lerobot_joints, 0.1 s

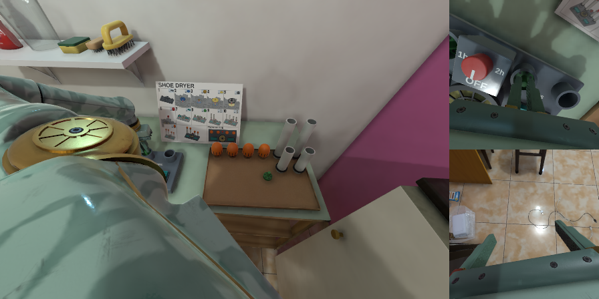R joints -21 0 53 33 123 22 113, -203 -455 516, -41 -42 -81, -84 51 16, 110. L joints 80 119 -113 101 108 -61 55, 133 633 875, 0 0 -100, 86 -51 0, 11. Torso joints 356. Base. Head 50 49. Camera 110 60 1389, 43 50 -75, 76 -65 0
{"right_j1.pos": -21.2, "right_j2.pos": -0.3, "right_j3.pos": 53.0, "right_j4.pos": 32.8, "right_j5.pos": 122.9, "right_j6.pos": 21.9, "right_j7.pos": 113.2, "right_grip.pos": 100, "left_j1.pos": 80.2, "left_j2.pos": 119.4, "left_j3.pos": -113.4, "left_j4.pos": 101.2, "left_j5.pos": 107.6, "left_j6.pos": -60.6, "left_j7.pos": 55.3, "left_grip.pos": 10, "t1.pos": 355.7, "forward.pos": 0.0, "left.pos": 0.0, "turn_left.pos": 0.0, "pan.pos": 49.7, "tilt.pos": 48.7}

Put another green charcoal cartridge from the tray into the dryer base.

{"right_j1.pos": -21.2, "right_j2.pos": -0.3, "right_j3.pos": 53.0, "right_j4.pos": 32.7, "right_j5.pos": 122.7, "right_j6.pos": 21.9, "right_j7.pos": 113.3, "right_grip.pos": 100, "left_j1.pos": 81.9, "left_j2.pos": 119.0, "left_j3.pos": -115.3, "left_j4.pos": 100.5, "left_j5.pos": 106.7, "left_j6.pos": -60.3, "left_j7.pos": 55.2, "left_grip.pos": 0, "t1.pos": 355.8, "forward.pos": 0.1, "left.pos": 0.0, "turn_left.pos": 0.0, "pan.pos": 49.7, "tilt.pos": 48.8}
